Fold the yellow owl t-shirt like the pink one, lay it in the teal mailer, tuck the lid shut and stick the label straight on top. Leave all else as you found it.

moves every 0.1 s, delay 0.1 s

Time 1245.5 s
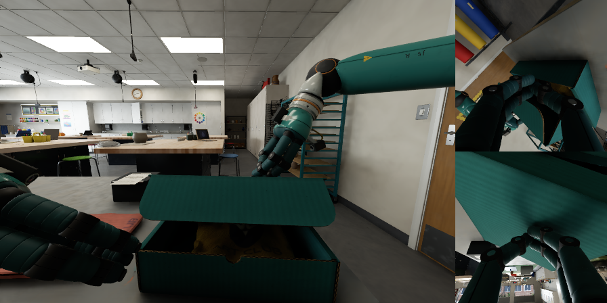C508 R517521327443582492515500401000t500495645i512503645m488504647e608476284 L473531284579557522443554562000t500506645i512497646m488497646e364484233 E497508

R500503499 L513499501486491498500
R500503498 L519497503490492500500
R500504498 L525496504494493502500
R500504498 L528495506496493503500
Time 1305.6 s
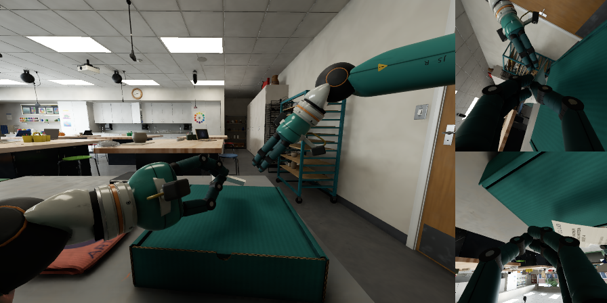C508 R521521348444577532450500413000t500494645i512503646m488503646e612472281 L495522320570498571526594477000t500505644i512496646m488495645e451557212 E497508

R489501507 L488501507499500500500 B493488500
R487500508 L487500507 B492488500
R487500508 L486500508 B492487500
R487500507 L487500507 B492487501
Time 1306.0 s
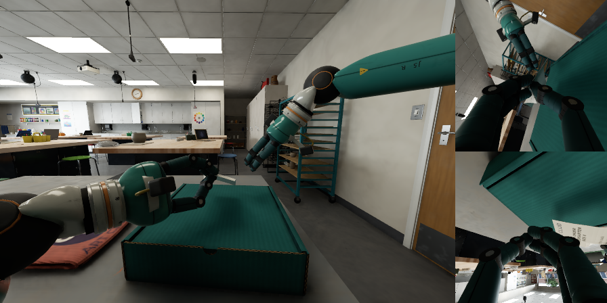C508 R516521351444576532450500413000t500494645i512503646m488503646e607473285 L490523323570499571526594476000t500505644i512496646m488495645e447557215 E497508

R486500508 L487500508 B492487501
R487500508 L487500508 B492487500
R487500507 L487500507 B492488500
R489500506 L489500506 B493489500
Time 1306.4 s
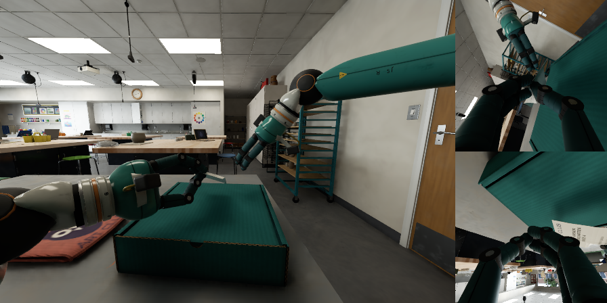C508 R510521354444576532450500413000t500494645i512503646m488503646e601474288 L484523327570499571526594476000t500505644i512496646m488495645e443557218 E497508

R490500506 L490500506 B493490500
R491500506 L491500506 B494491500
R493500505 L492501504 B495493501
R493500503 L494501503 B497494501
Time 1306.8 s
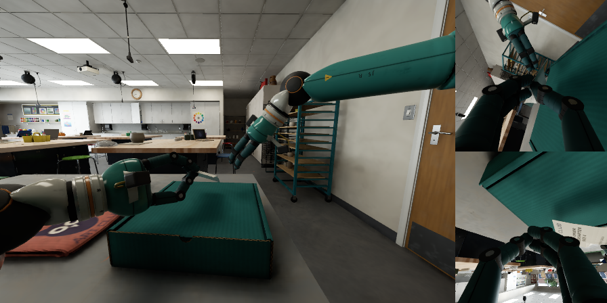C508 R505521357444576532450500413000t500494645i512503646m488503646e596474291 L480522329570499571526594476000t500505644i512496646m488495645e440557221 E497508

R495500502 L496500503 B498496500
R498500502 L498500502
hold
hold
